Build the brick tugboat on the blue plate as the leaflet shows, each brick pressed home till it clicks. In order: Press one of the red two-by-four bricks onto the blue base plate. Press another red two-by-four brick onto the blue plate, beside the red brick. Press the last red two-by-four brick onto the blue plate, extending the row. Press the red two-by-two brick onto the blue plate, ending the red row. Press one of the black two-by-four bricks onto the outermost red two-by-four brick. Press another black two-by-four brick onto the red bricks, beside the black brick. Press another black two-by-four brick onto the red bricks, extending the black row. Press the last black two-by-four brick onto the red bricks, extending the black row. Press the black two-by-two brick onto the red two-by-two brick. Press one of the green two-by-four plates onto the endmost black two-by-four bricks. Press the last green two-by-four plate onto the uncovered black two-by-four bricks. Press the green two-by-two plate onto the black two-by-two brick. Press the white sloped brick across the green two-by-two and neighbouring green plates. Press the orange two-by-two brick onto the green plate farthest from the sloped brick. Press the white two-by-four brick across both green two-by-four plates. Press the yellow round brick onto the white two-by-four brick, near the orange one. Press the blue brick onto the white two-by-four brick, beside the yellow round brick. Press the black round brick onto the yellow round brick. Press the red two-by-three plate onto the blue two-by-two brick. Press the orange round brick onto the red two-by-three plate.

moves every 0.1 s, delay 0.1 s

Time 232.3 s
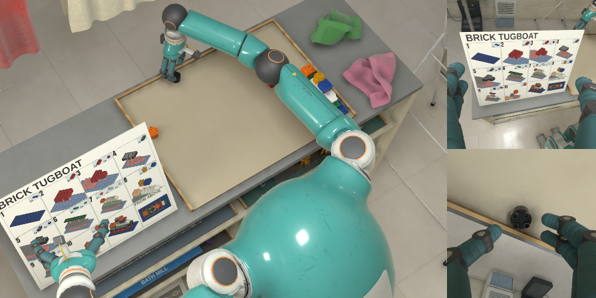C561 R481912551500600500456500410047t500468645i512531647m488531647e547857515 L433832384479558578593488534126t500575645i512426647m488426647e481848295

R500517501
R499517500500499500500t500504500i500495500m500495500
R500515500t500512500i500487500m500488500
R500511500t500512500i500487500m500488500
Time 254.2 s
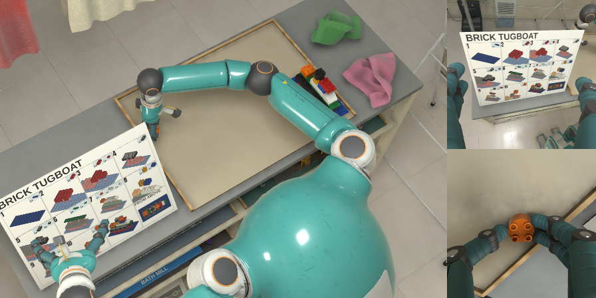C561 R467919502500600500478500403029t500475645i512518647m488523646e541863510 L433832384479558578593488534126t500575645i512426647m488426647e481848295

Rt500509498i500494498m500494499
Rt500514495i500491496m500490497
Rt500513496
Rt500514495i500487495m500491497
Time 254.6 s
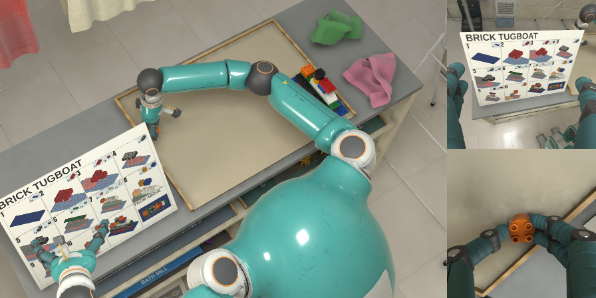C561 R467919502500600500478500403024t500478645i512518647m488519646e541863510 L433832384479558578593488534126t500575645i512426647m488426647e481848295

Rt500516495i500485495m500489497
Rt500519493i500483494m500487496
hold
Rt500518493
R500498500
R501489501
R505478502500501500500
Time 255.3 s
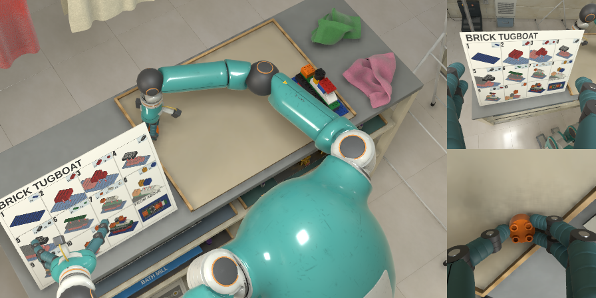C561 R467919502500600500478500403023t500478645i512517646m488519646e541862510 L433832384479558578593488534126t500575645i512426647m488426647e481848295

R519472505500504500500
R533473509500507500500
R544480513500508500500t500520492i500482493m500486495
R549487515500509499500t500522491i500480492m500484494
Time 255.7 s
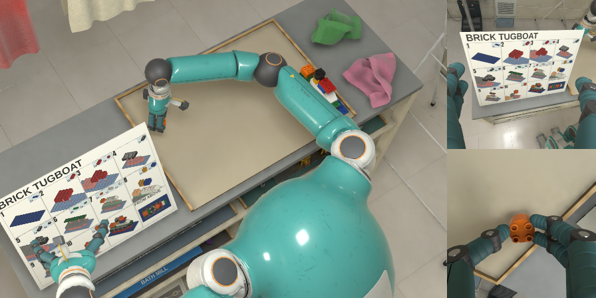C561 R474909504499600500472500404023t500478645i512517646m488519646e548858516 L433832384479558578593488534126t500575645i512426647m488426647e481848295

R551491516500510499500t500525489i500478491m500482493e545495526
R552491515499510499500t500526488i500477490m500481492e548493523
R552492515499509499500
R552491515500509499500
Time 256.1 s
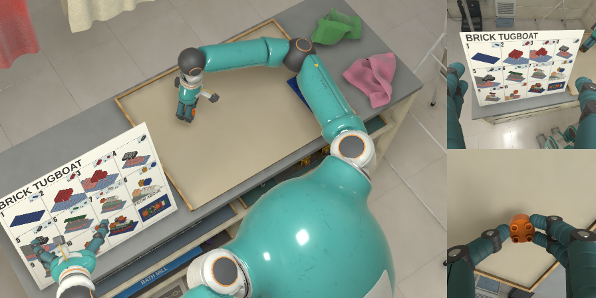C561 R499903510499600500458500409022t500479645i512517646m488518645e574856528 L433832384479558578593488534126t500575645i512426647m488426647e481848295

R551492515500509499500
R551492515499509500500
R551492515499509500500
R551491515500510499500
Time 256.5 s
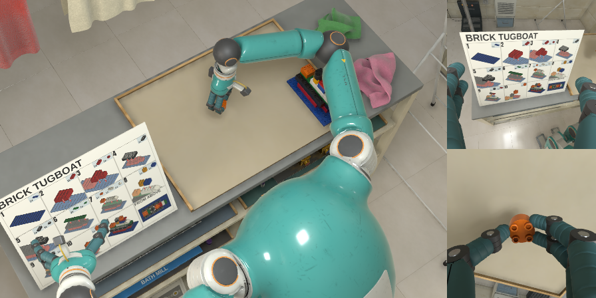C561 R521900515499600500446499416022t500479644i512517646m488518645e597853531 L433832384479558578593488534126t500575645i512426647m488426647e481848295

R551491514500510499500e553482495
R551491514499509499500t500523490i500479492m500483494
R551491515499509500500t500521492i500481493m500485495
R551491515500509500500t500518494i500484494m500487496
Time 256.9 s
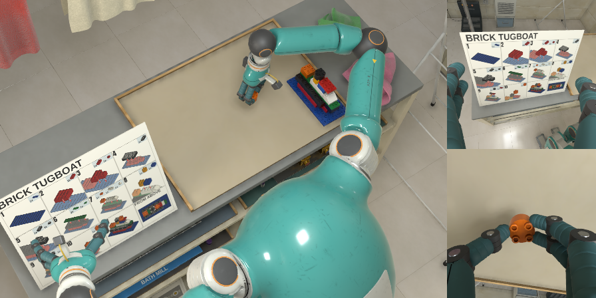C561 R544896521499600500435499424022t500479645i512517646m488519646e621845526 L433832384479558578593488534126t500575645i512426647m488426647e481848295

R551491515500509499500t500518493
R551491514499509499500
R551491514499509500500
R551491515500509500500
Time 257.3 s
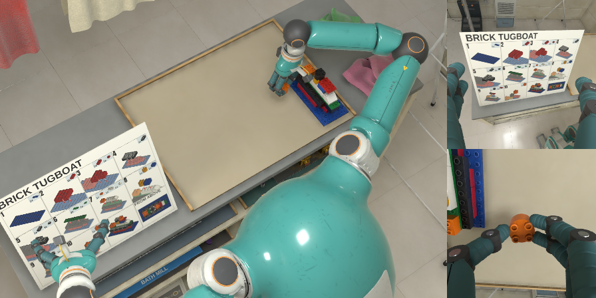C561 R563892525500600499426499433022t500478645i512517647m488519646e637837516 L433832384479558578593488534126t500575645i512426647m488426647e481848295

R548492514500509499500
R544493513500509499500e526482465
R537496511500507500500e520488471
R530499509500505500500
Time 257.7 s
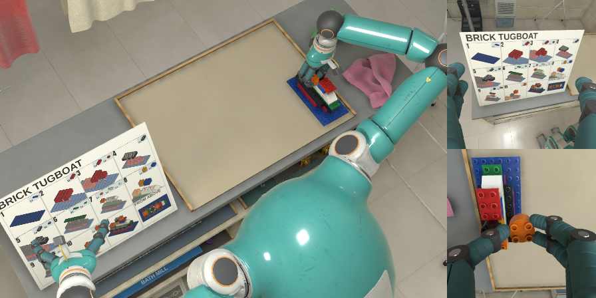C561 R584889530500600499417499444022t500478645i512517647m488519646e652826499 L433832384479558578593488534126t500575645i512426647m488426647e481848295

R520503506500503499500
R510506503
R504504502
hold
